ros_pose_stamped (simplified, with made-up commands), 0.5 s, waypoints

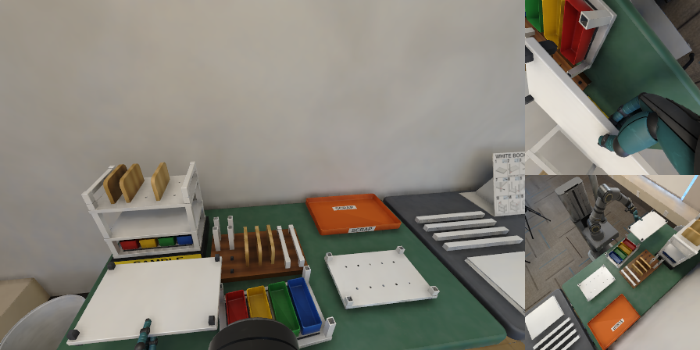R 286 368 915, 97 0 25, 25 -2 -97, 7, tips 13 29 104, 17 48 104, 3 48 104. Base. Camera 28 154 1439, 85 -11 -52, -12 -99 0
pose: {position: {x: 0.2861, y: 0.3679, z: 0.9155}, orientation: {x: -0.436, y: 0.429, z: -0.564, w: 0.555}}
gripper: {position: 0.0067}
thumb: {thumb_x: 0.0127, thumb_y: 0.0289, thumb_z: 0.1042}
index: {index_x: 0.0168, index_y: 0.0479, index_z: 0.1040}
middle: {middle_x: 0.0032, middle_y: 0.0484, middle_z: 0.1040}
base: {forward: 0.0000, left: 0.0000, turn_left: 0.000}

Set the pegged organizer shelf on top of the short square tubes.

pose: {position: {x: 0.2863, y: 0.3652, z: 0.9178}, orientation: {x: -0.433, y: 0.428, z: -0.565, w: 0.557}}
gripper: {position: 0.0000}
thumb: {thumb_x: 0.0134, thumb_y: 0.0539, thumb_z: 0.0922}
index: {index_x: 0.0168, index_y: 0.0369, index_z: 0.1000}
middle: {middle_x: 0.0036, middle_y: 0.0414, middle_z: 0.1014}
base: {forward: 0.0001, left: -0.1090, turn_left: 0.004}
